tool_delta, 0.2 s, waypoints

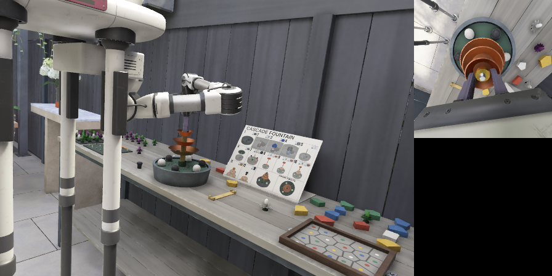R -79 206 1350, 0 100 0, -1 0 100, 35. Base. Camera 446, 2 17 98, 99 -11 0

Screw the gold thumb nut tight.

R500500500500500445500 B500500500
